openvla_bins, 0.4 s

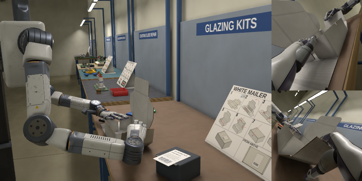R -7 207 1104, 8 46 88, 3 -89 46, 96, tips 15 -12 123, 21 105 124, 4 106 125, -12 107 122, -28 104 103. L -117 217 1428, 39 86 -33, -61 51 61, 28, tips 53 -104 74, 27 -141 100, 4 -153 102, -17 -145 97, -40 -123 86. Base. Camera 480, -3 -98 -18

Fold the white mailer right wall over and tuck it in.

121 116 145 137 128 128 255 128 128 128 128 128 128 128 128 128 128 128 128 128 128 128 125 128 127 127 127 131 79 124 126 129 128 128 128 128 128 128 128 128 128 128 128 128 128 128 128
